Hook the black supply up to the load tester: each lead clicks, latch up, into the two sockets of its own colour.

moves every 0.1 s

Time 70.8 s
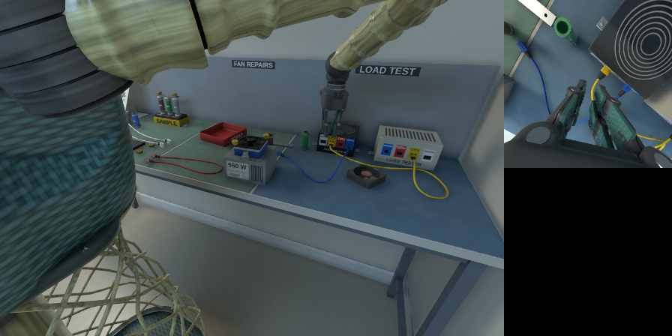C530 R568588468500600500600500501018e569477360

R444502509500472501500
R446511508500472501500e497506516
R452519507500474501500e497510518
R459523506500476501500e497512519
R469521505500481500500e497512517
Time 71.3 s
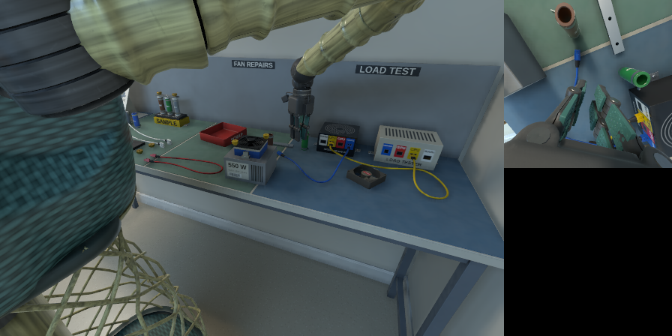C530 R541594471500600500587500549018e567479368

R476518504500485500500
R483514502500489501500
R488510501500493501500
R493505502500496500500
hold
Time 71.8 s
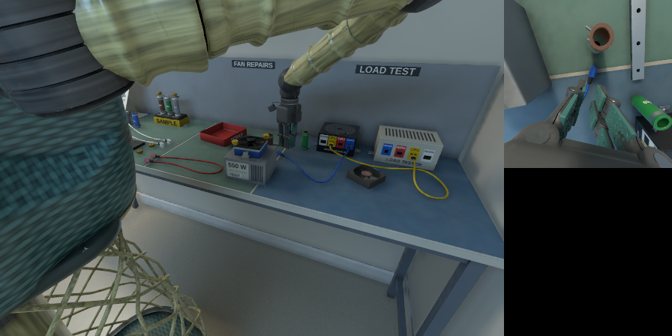C530 R533601472500600499576501565018e566483373

R500500500
hold
hold
hold
R498507502500500500503
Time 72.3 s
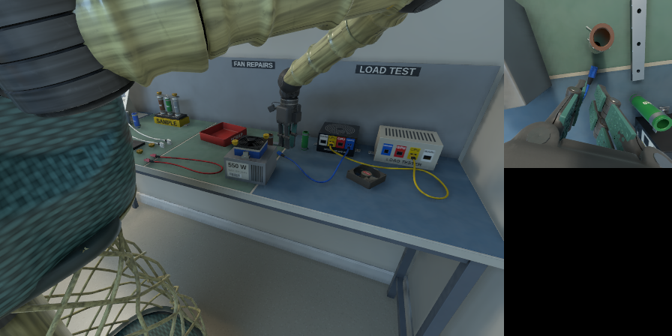C530 R533601472500600499576501565018e566483373

R497514503
R496519504
R496520504
R497517503
R499513501
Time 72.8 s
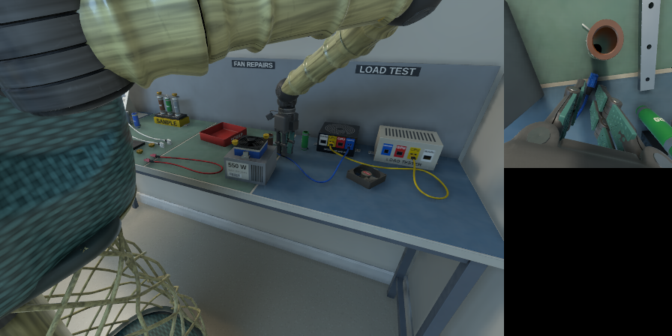C530 R531610474500600499576501565021e564489378

R500509500
R500506500
R500503500
hold
hold
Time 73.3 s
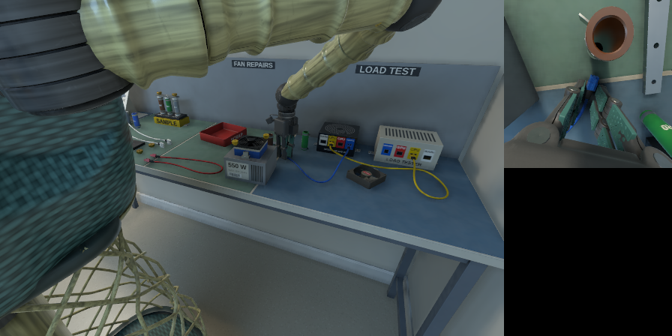C530 R531614474500600499576501565021e564490378

R499500500500500500492
hold
hold
R500499500500500500497
hold
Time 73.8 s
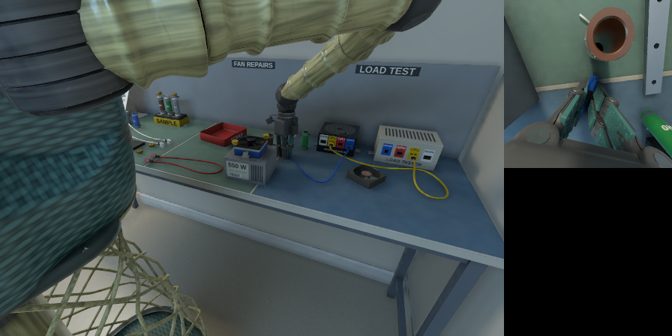C530 R531614474500600499576501565014e564490378

hold
R500500500500500500496
R500502500500500500508
R499503500
R499504500
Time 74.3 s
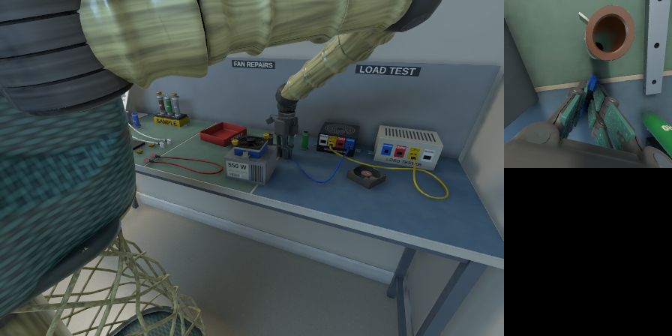C530 R531614474500600500576500565014e564491378

R499506500
hold
R500505500
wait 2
R500505500500500500490
hold
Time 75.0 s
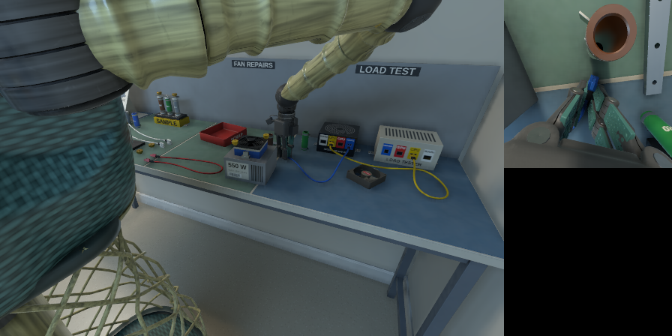C530 R531614474500600500576500565013e564491378

hold
hold
R499499500
R500488500
R503473496500503500500
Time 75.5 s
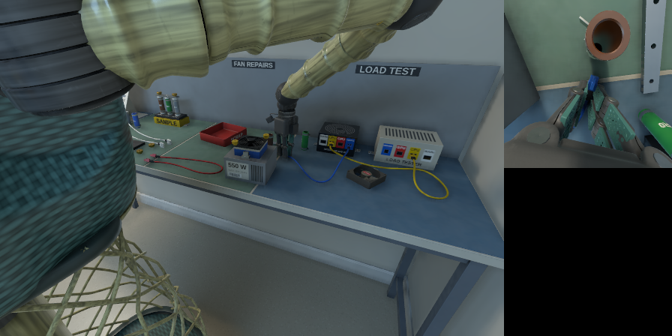C530 R531611474500600500577500564013e564490378

R507461489500507500500
R512456481500511500500
R518455475499516500500
R526458470499519500500
R534464468499522500500
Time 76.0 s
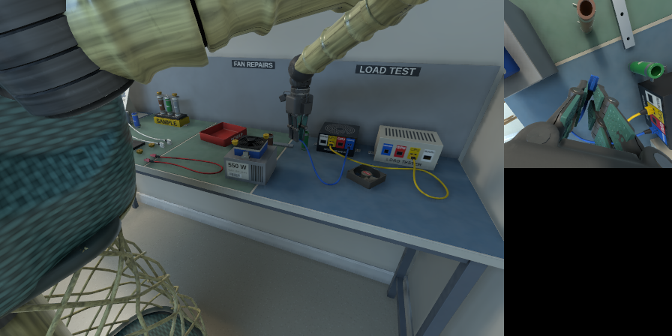C530 R542588462500600500591500541013e568476360

R540472467499524501500
R545479467499525500500e506495455
R549485469499524500500
R552490471500523500500
R554494474500522499500
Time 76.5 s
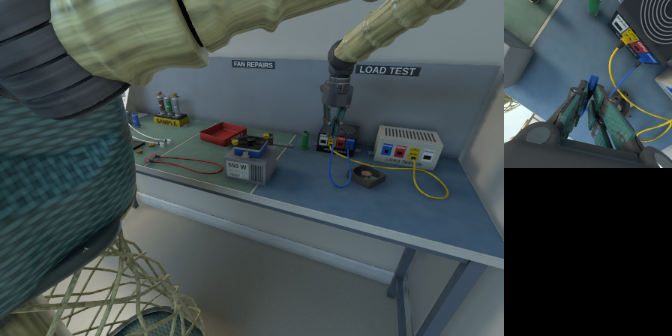C530 R569579446499600501600501497013e572473337

R554499477499521499500
R556504481499519500500
R556509485499516500500
R556516488500514499500
R553524493500512499500
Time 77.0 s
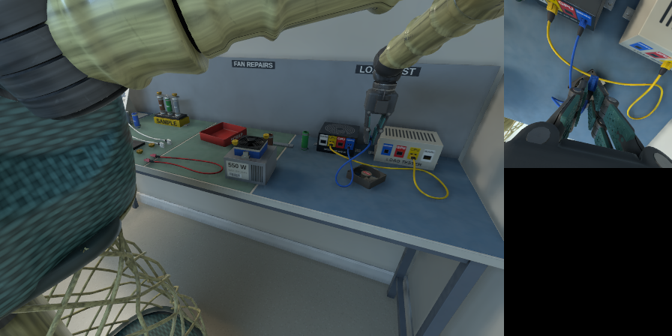C530 R600584438499600500594501466013e574477330

R546529498500510499500
R536532503500506498500
R526530506500503498500
R516524507500501499500
R510518506
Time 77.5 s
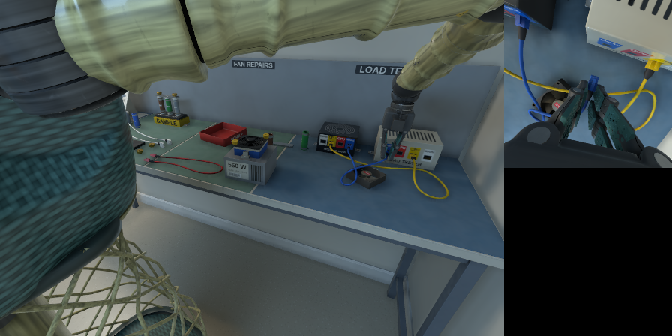C530 R616599440499600500590501457013e575487339

R506514505
R503509504
R501504503
hold
hold
hold
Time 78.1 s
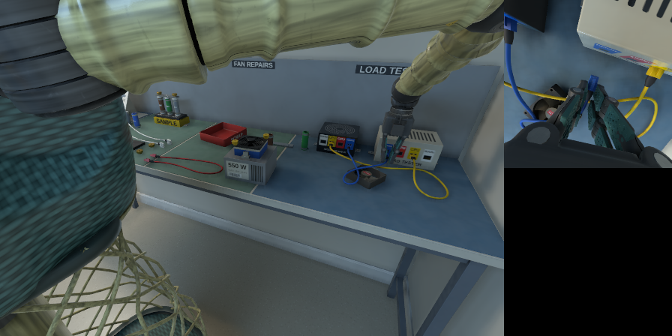C530 R617602441500600500591500458013e575490343

R499499499
R500500500
R504502508
R508504516
R509504519
R508503516500501499500
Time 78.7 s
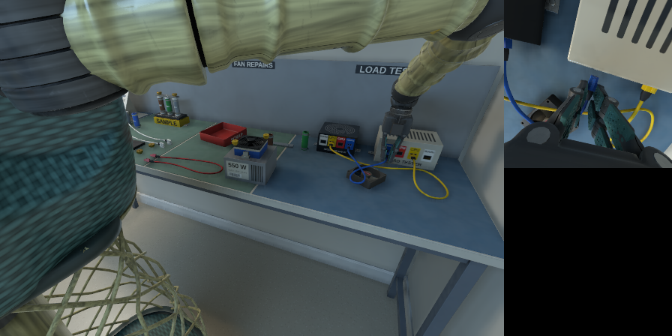C530 R621604448499600499591501458013e574493349

R506500512
R504499508
R502499506
R502500506
R502500506
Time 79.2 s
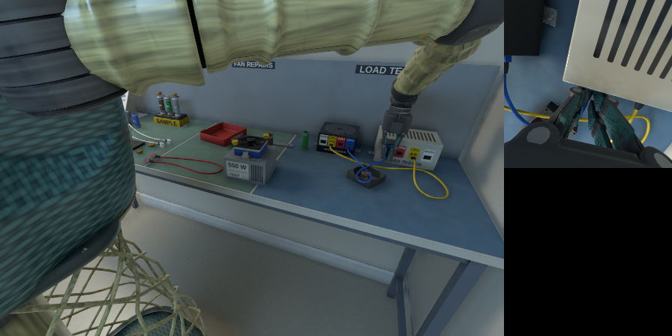C530 R622604451499600499590500457013e573495354

hold
hold
R502500506
R504500508
R504500509
R504500509
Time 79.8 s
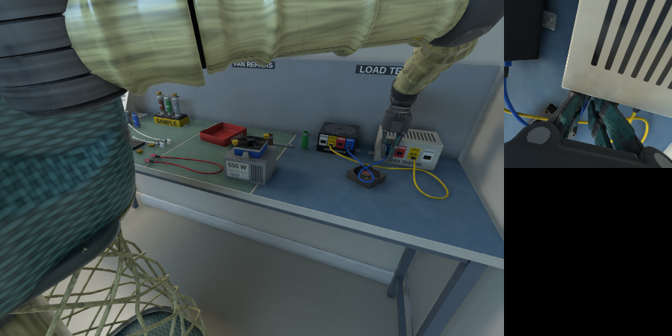C530 R623604452499600499590500457013e573495356

hold
hold
R502500504
R500501501
R499500501
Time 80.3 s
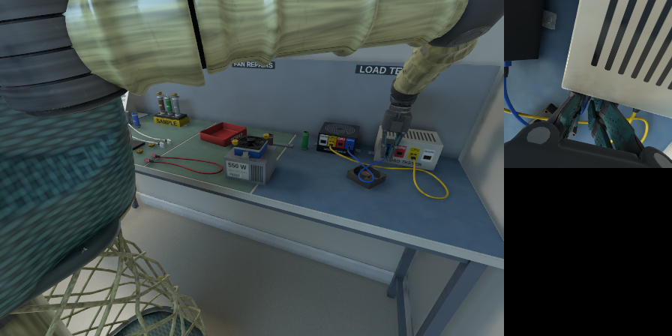C530 R623604452499600499590500457013e573495356

R499500501
R500500501
hold
R500500501501500500510
R500500501501500500505
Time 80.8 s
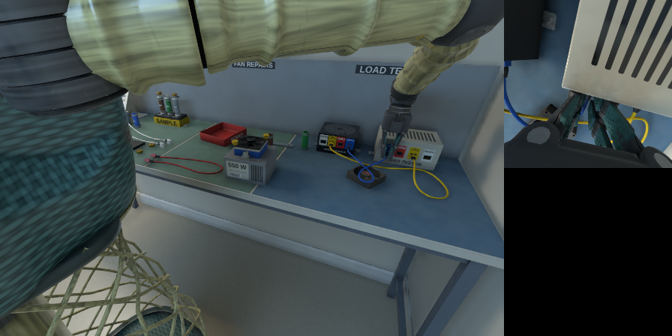C530 R623604452500600500590500457013e573495355

hold
R499499500500500500500
R499497499
R498488498
R494478498500499500500
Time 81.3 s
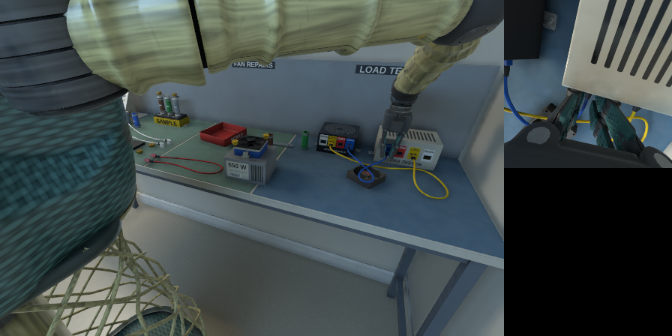C530 R623602452500600500590500457018e573494354

R483470502500495501500
R470466507501491502500
R458466512501488502500
R451469513501487503500
R446477515500486503500
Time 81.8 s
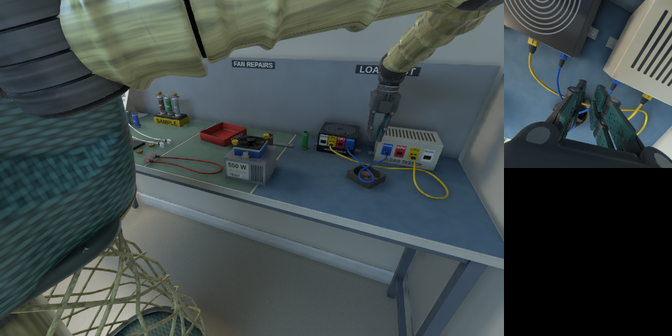C530 R606586455497600501596503473018e573483348

R442485516500486504500
R441493517500486504500
R440496518500486504500
R440499517500486504500
R440499516500487504500
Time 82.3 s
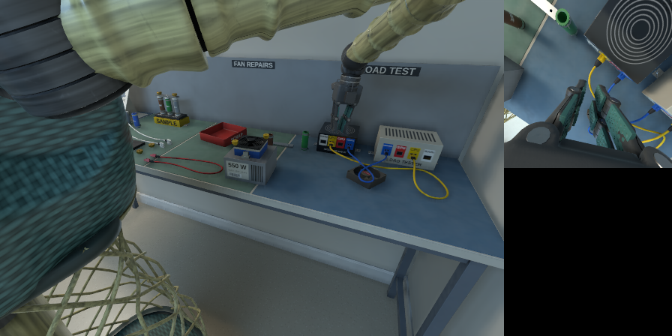C530 R574581462491600500600509499018e571478351

R439499517500487504500
R441499517500487503500
R441499516500486503500
R440499516500486504500
R441499516499487504500e494503525
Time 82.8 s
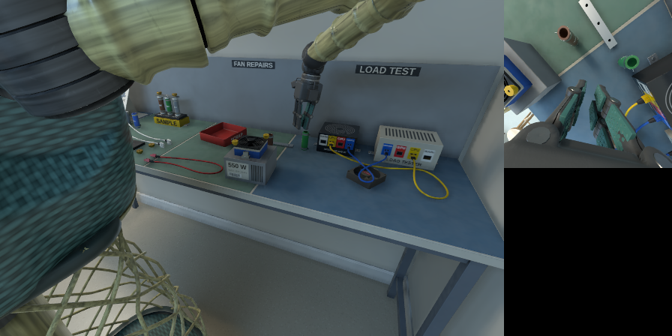C530 R541581470486599496596514524018e568476363

R441499516499487503500
R440499515499487503500
R440500512499487503500
R440500510499486503500
R440500508499486504500
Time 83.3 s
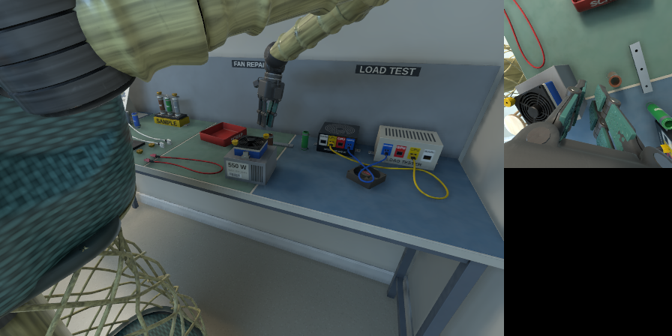C530 R508581476483598490586520547018e561476380

R440500506499487504500
R440500505499487503500
R439500504498487502500
R439500504498487502500
R440501504498487503500
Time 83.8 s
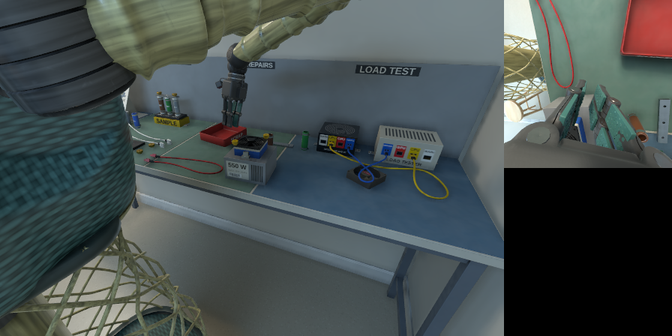C530 R475581477482597482571525566018e551477398

R440500504498487503500
R440500503498487503500
R440500503498487502500
R440502504498487502500
R439505504498486502500
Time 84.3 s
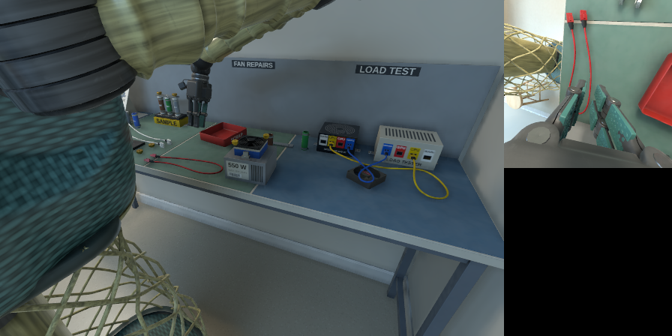C530 R442581478484595474551531580018e534480418

R441511504498486502500
R444518503497486502500
R450525502497487502500
R458528502498488501500
R470526502499490501500
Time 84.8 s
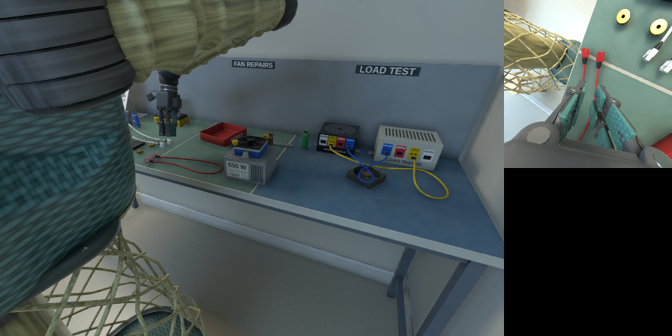C530 R413592478489593465529536589018e512491436

R479522501499493501500
R486518501500495501500
R489514500500496501500
hold
R498501500
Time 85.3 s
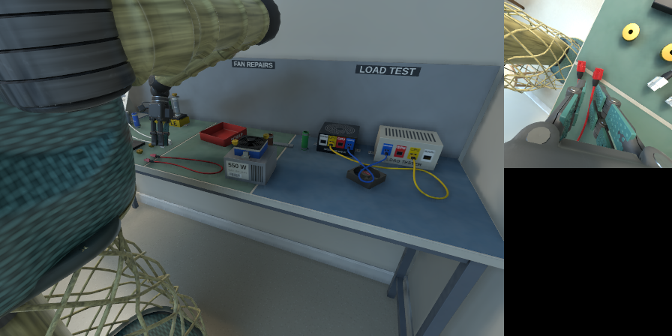C530 R406600479492593463520538590018e504499441

R500500500
hold
hold
hold
R500499499
R501500498
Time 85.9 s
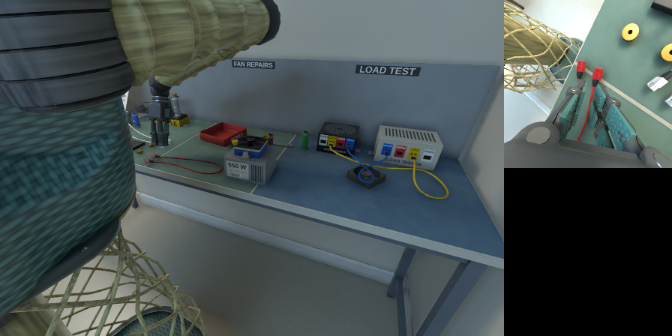C530 R406600479491593463520538591018e504499441

R501500499
R500500500
hold
hold
R498507500501500499507
R495515500502500499500
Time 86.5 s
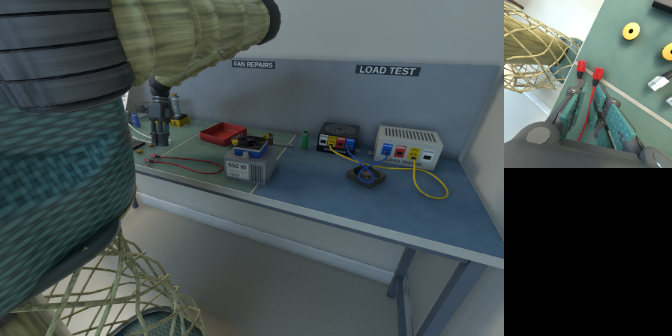C530 R406602478492593464520537591021e504499441

R493519500503500499500
R494519500503501499500
R496517499
R498513497
R499509497
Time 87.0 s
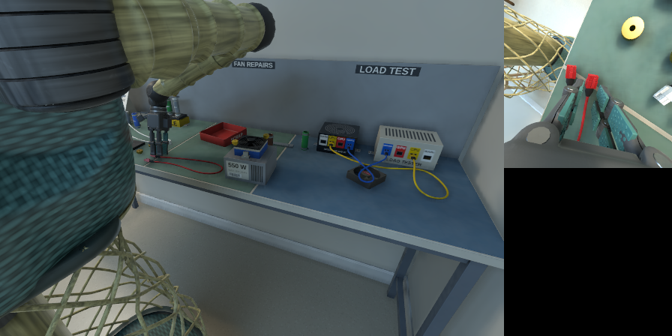C530 R403611478492594467521534592025e501503443

R499507497
hold
hold
R500501500500500500491
hold
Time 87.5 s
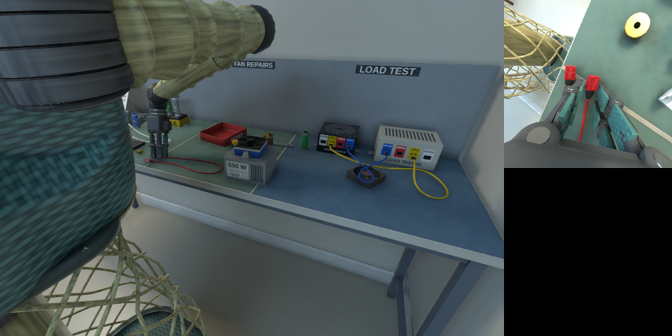C530 R403613477492594467521534592025e501504443

hold
R500500500
R500500500501500500500
R500500499506500499500
R499500498512500497500
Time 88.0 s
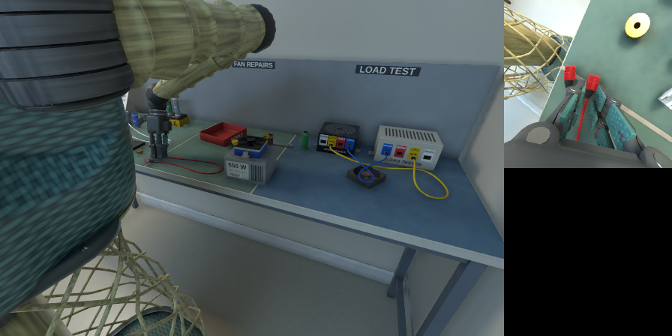C530 R403613477493595471521530593018e502503443

R499500498514500496500
R499500498514500496500
R500500499514500496500
R500500498514500496500
R500502498
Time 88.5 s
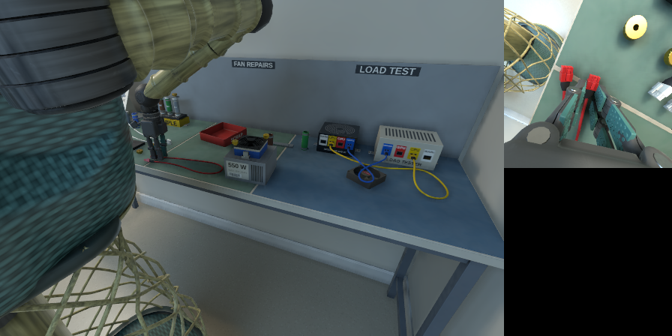C530 R403613476499600497522503597018e499490443

R500505499503500499500
R500507501
R500506501
R500506501
hold
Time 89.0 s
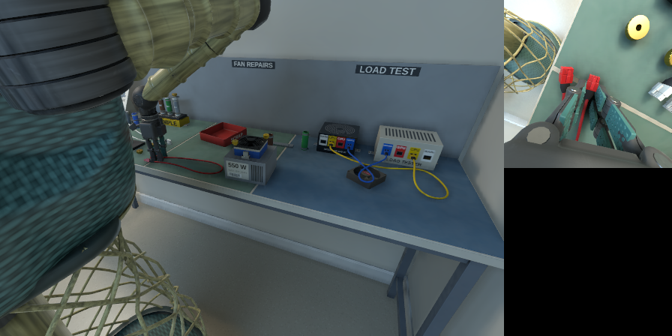C530 R403614476500600500522500598018e498490443

hold
R501506501500500500491
R501506501500500500491
R501506501500500500491
hold
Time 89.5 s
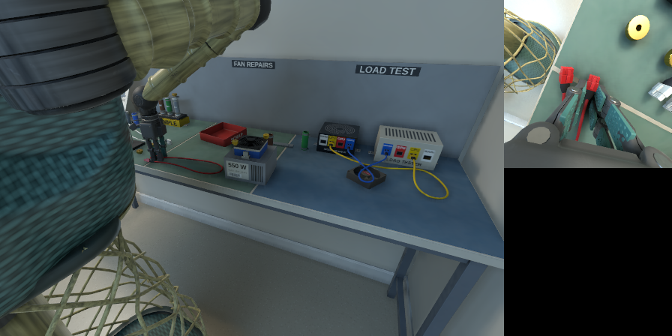C530 R403614476499600500522500598017e498490443

R501500501
R501489501
R505475506500504500500
R512466514499510500500
R521463523499516500500
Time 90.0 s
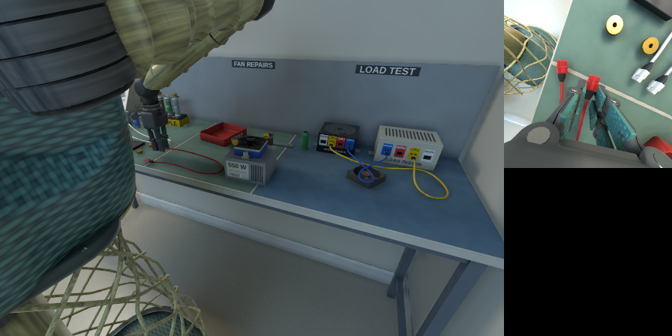C530 R406603480500600500532500595017e501484441

R529465531500522500500
R537468534500526500500
R542474530500526500500
R548479527500527500500
R553484524500527499500
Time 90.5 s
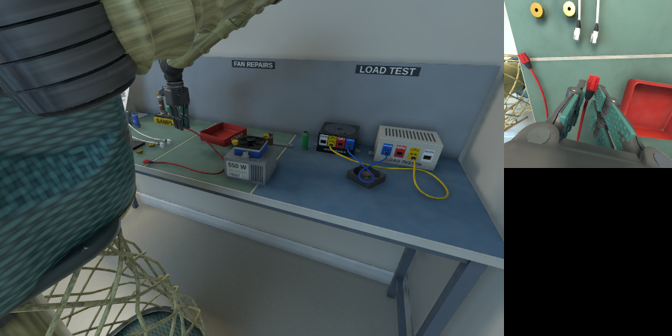C530 R428588497499600500573501569017e512476433

R554488521500526499500
R556490518500527500500
R557492513500528500500
R559494509500530499500
R559495503500531499500
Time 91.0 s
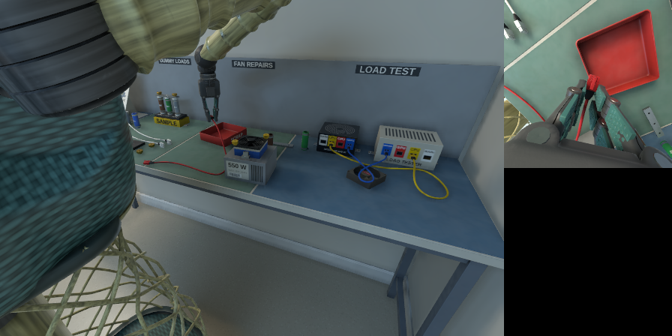C530 R459584506499600500598501522017e525472423

R558495498500532499500
R557497491500533499500
R555498485500533500500
R555499480500533500500
R554499476500532499500
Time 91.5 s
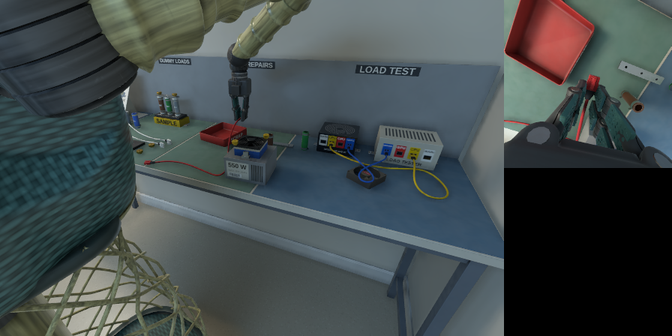C530 R490583500499600500592501461017e539468409

R553500472500530499500
R551500468499528500500
R548501466499525500500
R547501464500523499500e518488463
R546502462500520499500e517490462
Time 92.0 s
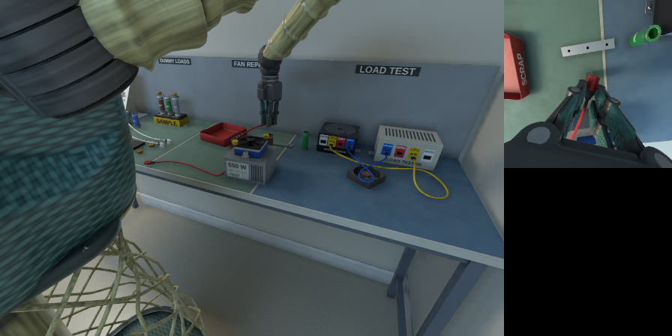C530 R518583483500600500562500422017e552462389

R546502462499516500500e518494460
R548503464499511500500
R549505467
R550506470500497500500
R552507473500490500500
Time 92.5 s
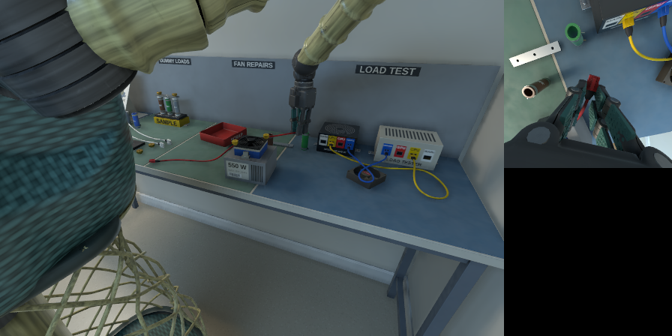C530 R546586466499600500555501417017e562462368

R554510477499484499500
R554514480500479499500
R549519485500477500500
R541522490500478500500
R532522495500481499500
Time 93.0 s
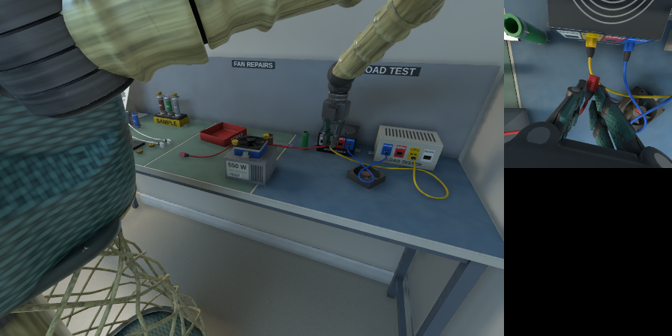C530 R573595458499600500582501443017e570474356

R523519499500486499500
R515515501500489499500
R510512501500492499500
R506508501501495499500
R502504500
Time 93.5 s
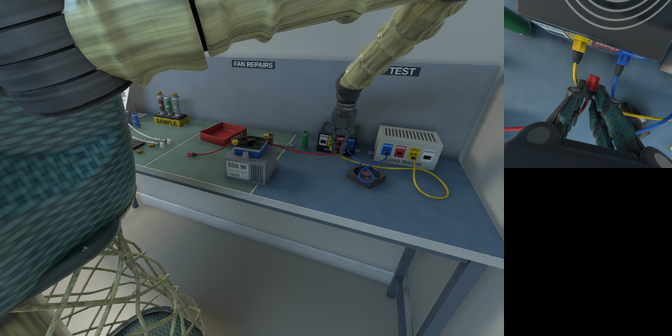C530 R580602459500600500590500457017e571481357

R500500500500499500500
R499499501
hold
hold
R500500499
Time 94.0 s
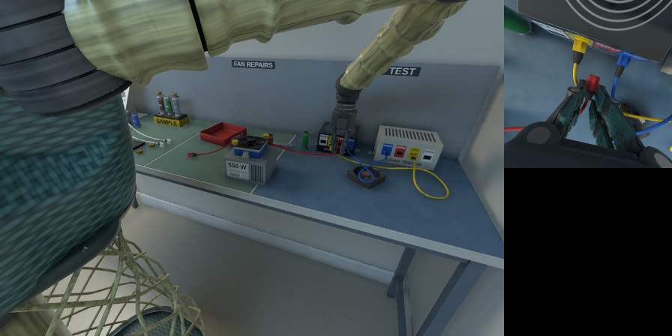C530 R579602459500600500591500458017e571481357

R501500501
R505502509
R508504517
R509503518
R507501517
